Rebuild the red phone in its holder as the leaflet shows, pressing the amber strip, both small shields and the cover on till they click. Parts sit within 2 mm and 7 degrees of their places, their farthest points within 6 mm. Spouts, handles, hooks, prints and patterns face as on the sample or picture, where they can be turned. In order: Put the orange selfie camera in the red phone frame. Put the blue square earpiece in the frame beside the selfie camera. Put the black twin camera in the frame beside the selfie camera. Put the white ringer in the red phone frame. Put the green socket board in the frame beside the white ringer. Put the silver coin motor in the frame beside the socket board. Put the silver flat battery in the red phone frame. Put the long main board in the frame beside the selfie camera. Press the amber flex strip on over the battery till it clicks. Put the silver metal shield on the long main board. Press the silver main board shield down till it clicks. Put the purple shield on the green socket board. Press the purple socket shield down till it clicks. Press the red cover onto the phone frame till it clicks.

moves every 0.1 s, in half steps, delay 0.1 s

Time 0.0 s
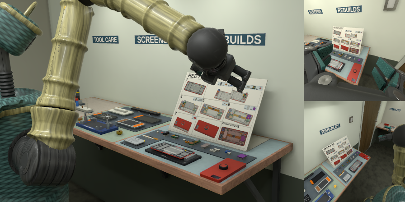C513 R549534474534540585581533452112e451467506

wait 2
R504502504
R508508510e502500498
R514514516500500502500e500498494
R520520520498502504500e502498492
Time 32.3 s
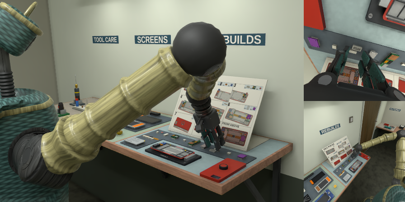C513 R558612551531592525435501576036e525511427

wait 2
R500502500
R498506500
R498510502
R500508502
R500504500
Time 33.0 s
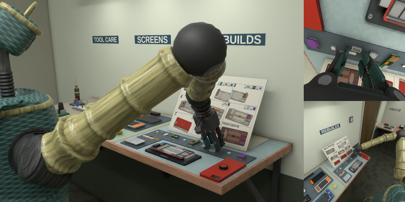C513 R558614551531592525435501576036e526511428

R498502500
hold
hold
R500500500500500500486
hold
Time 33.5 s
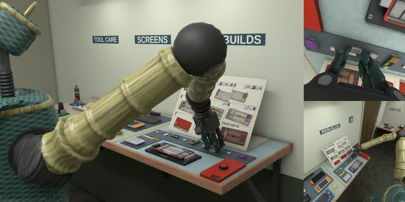C513 R558615551531592525435501576036e526511428

hold
hold
hold
R500494502
R500486502e500502494
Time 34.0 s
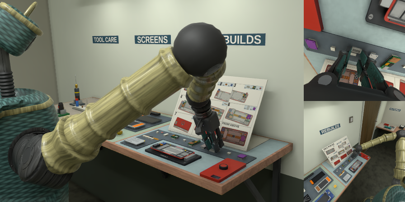C513 R558615551531592525435501576026e526511428

R498470500e496498488
R494462498e490492486
R480466492
R462478482
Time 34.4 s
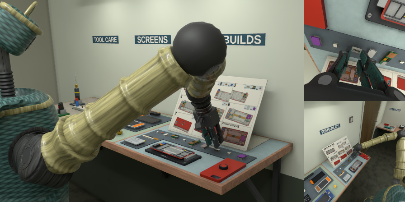C513 R557608550531592525435501576026e524510424

R438488468500498500500e478494460
R416496457e476500450
R406500453500496502500e474500450
R406500455498496502500e474500452
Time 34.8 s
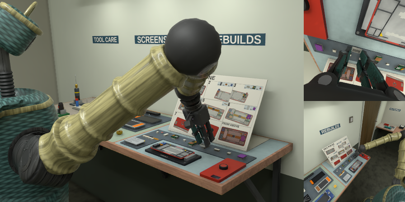C513 R543606543531591526434500575026e519509414

R416502459e486512454
R428504465498498502500e504536454
R456504478e510534468
R480508490500498500500
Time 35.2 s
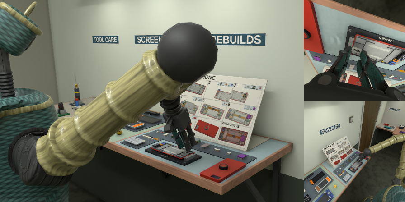C513 R526606534530592526433501574026e518514405

R492508498
R496506500
hold
R500502502
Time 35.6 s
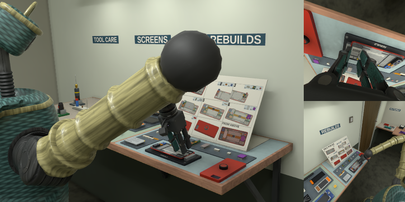C513 R524608533530592527432501574026e518515405

hold
hold
R500500500
hold
hold
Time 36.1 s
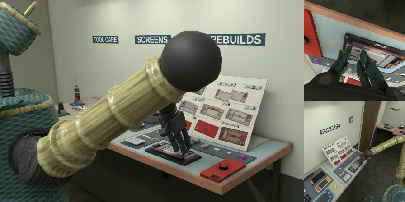C513 R525608533530592527432501574026e518515405

R498504500
R498508500
R498510500
R498510500
R500506500
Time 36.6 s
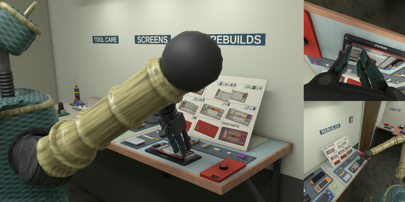C513 R524610533530592527432500574026e519515406

R500502500
R500502500
R500502502500500500510
R500502502500500500506
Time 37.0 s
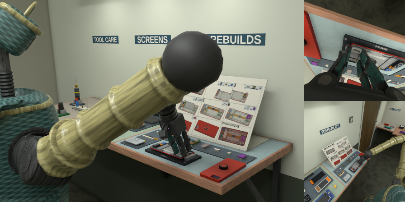C513 R524610533530592527432500574026e519515406

hold
R500502500
hold
hold
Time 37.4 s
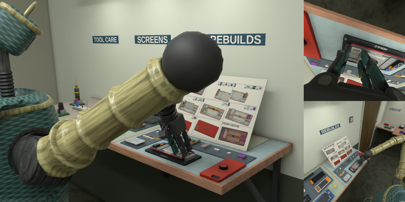C513 R524610533529592527432500574032e519515405

R500498500
R500492502
R500482506
R500478514498500500507
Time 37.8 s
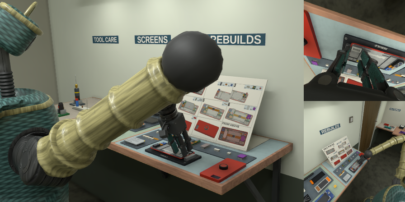C513 R524608534529592527432500574032e518514406

R500486540
R501494570500500500500e513464580
R501500596e519460608
R501500608e517460622
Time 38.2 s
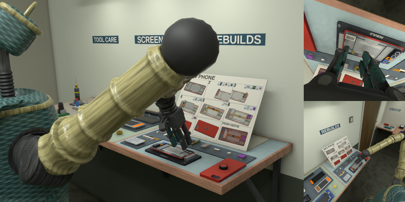C513 R525607547529592526432501574039e520506422

R501498614e513466626
R501498614e511476622
R503500614e507482618
R503500612e505490612
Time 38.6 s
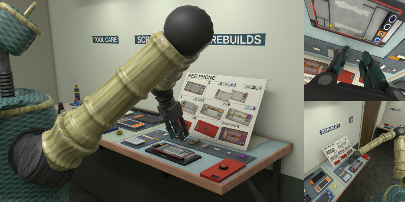C513 R525607571529592525432501574039e522500450

R503500608e503496604
R503500596e501500590
R501504568
R500506538
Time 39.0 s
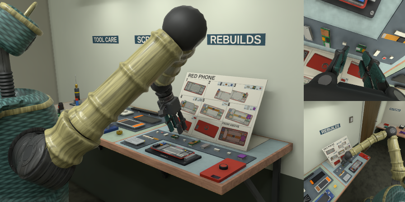C513 R525608592529592525432501574039e522500470

R502508514
R502510504
R500512500502498500500
R500510500
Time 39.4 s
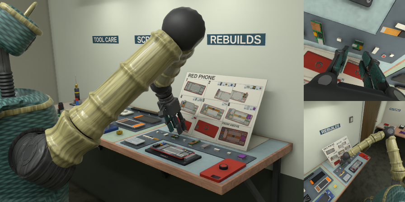C513 R525610594529592526432501573039e522501473

hold
R500502500
hold
hold
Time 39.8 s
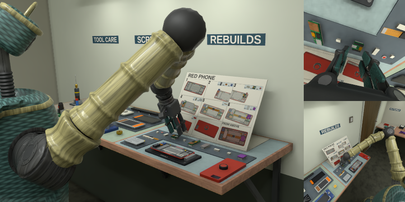C513 R525611593529592527432500573039e523501473

hold
R498502500
R498506500
R500510500
R500510498
hold
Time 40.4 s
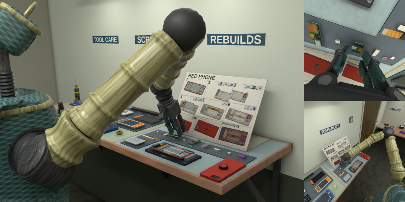C513 R525612593529592527432500573039e523501473

hold
R498500500500502500500
R500502502500502500486
hold
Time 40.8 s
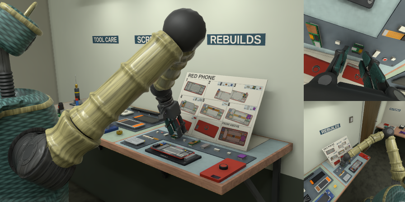C513 R525613593529592527432500574039e523501474

R500500500
hold
R498498500
R498494500
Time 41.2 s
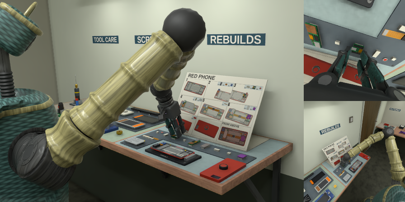C513 R525613593529592527432500574029e522501474

R500488500e502500494
R500478498e500498488
R500470494e496494482
R500472476e496494464
